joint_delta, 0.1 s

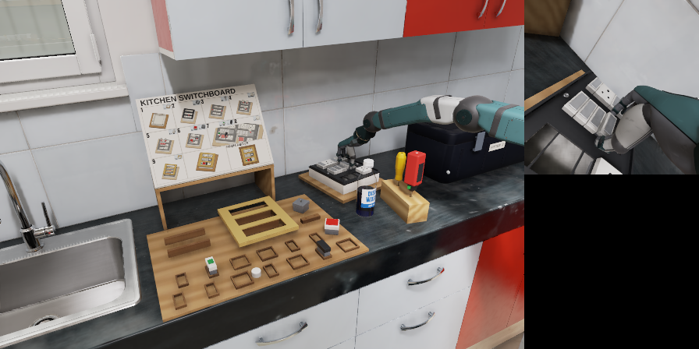R joints 81 77 34 30 0, 194 -789 77, 0 -2 -100, 15 -99 2, 27, tips 15 17 124, 15 74 126, 7 45 63. Torso joints 698. Base. Camera 961 300 652, -31 -85 -42, -93 37 -6

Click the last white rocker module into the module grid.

R500504497500500506t500495500i500505499m500500501 B500500500
